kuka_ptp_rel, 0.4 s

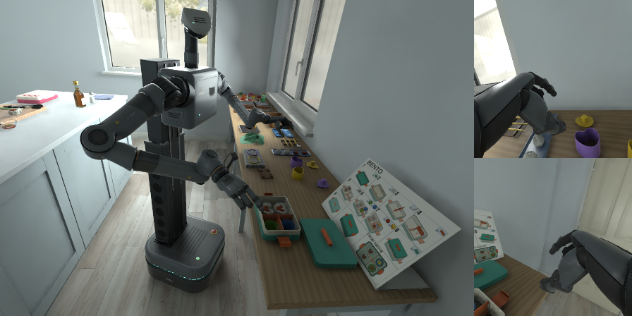R joints -27 66 -16 127 -33 -58 130, 488 -385 200, 67 0 -75, 52 -71 47, 37, tips 17 10 124, 27 83 125, 6 44 75, -13 40 67. L joints -27 72 -17 128 -33 -58 136, 487 382 204, 67 -1 -74, -53 -70 -47, 37, tips 17 -9 124, 27 -83 125, 6 -44 74, -13 -40 67. Torso joints 705. Base. Camera 593 -953 669, -26 85 -46, 94 33 8

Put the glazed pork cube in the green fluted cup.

R: PTP_REL {A1 0.25, A2 -0.06, A3 -0.18, A4 -0.08, A5 0.05, A6 -0.08, A7 -0.11}
R: GRIP(36.7)
L: PTP_REL {A1 -0.24, A2 0.10, A3 0.27, A4 0.02, A5 0.08, A6 0.14, A7 0.06}
SET_base({forward -3.5, left -0.3, turn_left 12.11})
